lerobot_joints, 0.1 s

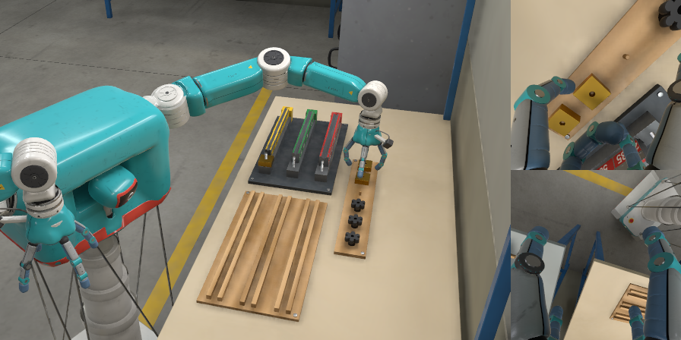R joints 115 81 -76 109 123 -104 -34, 375 -294 1144, 0 -1 -100, 0 100 -1, 126, tips 0 -73 123, 72 0 123, 0 72 123, -72 0 123. L joints 82 86 -92 58 -65 81 -79, 474 623 931, 3 -8 -100, 41 -91 8, 72, tips 0 102 102, 40 0 124, 0 17 79, -40 0 123. Torso joints 386. Base. Camera 1140 -657 1871, -53 63 -56, 77 64 0
{"right_j1.pos": 114.6, "right_j2.pos": 81.2, "right_j3.pos": -75.8, "right_j4.pos": 108.7, "right_j5.pos": 122.7, "right_j6.pos": -104.4, "right_j7.pos": -33.8, "right_grip.pos": 100, "right_thumb_x.pos": 0.0, "right_thumb_y.pos": -72.6, "right_thumb_z.pos": 123.2, "right_index_x.pos": 72.4, "right_index_y.pos": 0.0, "right_index_z.pos": 123.3, "right_middle_x.pos": 0.0, "right_middle_y.pos": 72.4, "right_middle_z.pos": 123.3, "right_ring_x.pos": -72.4, "right_ring_y.pos": 0.0, "right_ring_z.pos": 123.3, "left_j1.pos": 82.2, "left_j2.pos": 85.6, "left_j3.pos": -91.6, "left_j4.pos": 58.1, "left_j5.pos": -65.4, "left_j6.pos": 81.2, "left_j7.pos": -79.1, "left_grip.pos": 57, "left_thumb_x.pos": 0.0, "left_thumb_y.pos": 102.1, "left_thumb_z.pos": 102.3, "left_index_x.pos": 39.5, "left_index_y.pos": 0.0, "left_index_z.pos": 123.5, "left_middle_x.pos": 0.0, "left_middle_y.pos": 17.1, "left_middle_z.pos": 79.1, "left_ring_x.pos": -39.6, "left_ring_y.pos": 0.0, "left_ring_z.pos": 123.4, "t1.pos": 385.8, "forward.pos": 0.0, "left.pos": 0.0, "turn_left.pos": 0.0}

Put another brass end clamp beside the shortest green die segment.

{"right_j1.pos": 114.6, "right_j2.pos": 81.2, "right_j3.pos": -75.8, "right_j4.pos": 108.7, "right_j5.pos": 122.7, "right_j6.pos": -104.4, "right_j7.pos": -33.8, "right_grip.pos": 100, "right_thumb_x.pos": 0.0, "right_thumb_y.pos": -72.5, "right_thumb_z.pos": 123.2, "right_index_x.pos": 72.3, "right_index_y.pos": 0.0, "right_index_z.pos": 123.3, "right_middle_x.pos": 0.0, "right_middle_y.pos": 72.3, "right_middle_z.pos": 123.3, "right_ring_x.pos": -72.3, "right_ring_y.pos": 0.0, "right_ring_z.pos": 123.3, "left_j1.pos": 80.1, "left_j2.pos": 84.9, "left_j3.pos": -91.6, "left_j4.pos": 58.0, "left_j5.pos": -65.4, "left_j6.pos": 78.7, "left_j7.pos": -79.9, "left_grip.pos": 57, "left_thumb_x.pos": 0.0, "left_thumb_y.pos": 102.5, "left_thumb_z.pos": 101.8, "left_index_x.pos": 39.6, "left_index_y.pos": 0.0, "left_index_z.pos": 123.5, "left_middle_x.pos": 0.0, "left_middle_y.pos": 16.8, "left_middle_z.pos": 78.7, "left_ring_x.pos": -39.7, "left_ring_y.pos": 0.0, "left_ring_z.pos": 123.7, "t1.pos": 385.9, "forward.pos": 0.1, "left.pos": 0.1, "turn_left.pos": 0.0}
